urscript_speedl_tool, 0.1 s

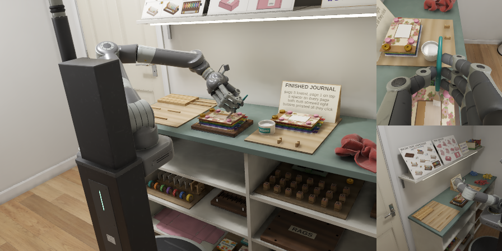R 166 476 1395, 59 65 -47, -63 1 -78, 5, tips 0 -16 175, 30 11 178, 0 12 177, -30 12 178. Base. Camera 1435, -4 37 93, 99 11 0

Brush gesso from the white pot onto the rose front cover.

speedl(in_tool([-0.069, 0.000, -0.087, 0.00, 0.00, 0.00]), a=5)
rq_move(255)
set_thumb([0.000, 0.000, 0.000])
set_index([0.000, 0.000, 0.000])
set_middle([0.000, 0.000, 0.000])
set_ring([0.000, 0.000, 0.000])
set_base([0.000, 0.000, 0.00])
